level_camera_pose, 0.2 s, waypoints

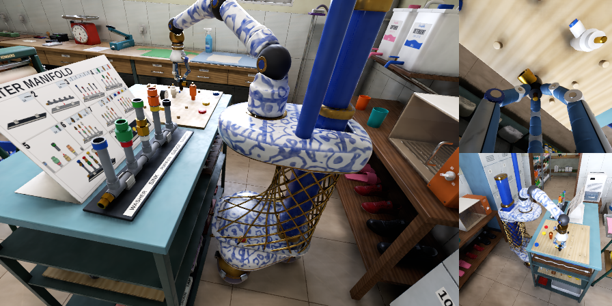R -254 355 1196, 1 100 0, -99 1 -11, 17, tips 0 -17 146, 15 9 147, -13 8 146. Base. Camera 1235, 3 58 82, 100 -6 0
R437589549501600500401501489017t500500500i500500500m500500500 B500500500

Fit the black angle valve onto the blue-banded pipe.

R437580544501600500401501489002t500514493i480488488m516490490
